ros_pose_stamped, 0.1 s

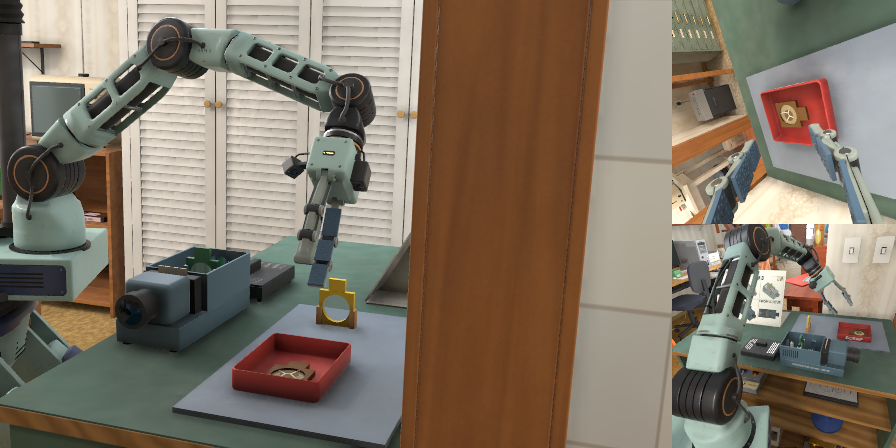R 530 -426 151, -21 -60 -77, 26 73 -64, 66. Camera 514 -1510 436, 4 98 -21, 100 -4 3
pose: {position: {x: 0.5299, y: -0.4263, z: 0.1507}, orientation: {x: -0.158, y: -0.927, z: 0.334, w: 0.057}}
gripper: {position: 0.0657}

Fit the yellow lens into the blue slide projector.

pose: {position: {x: 0.5387, y: -0.3990, z: 0.1526}, orientation: {x: -0.165, y: -0.950, z: 0.260, w: 0.045}}
gripper: {position: 0.0297}
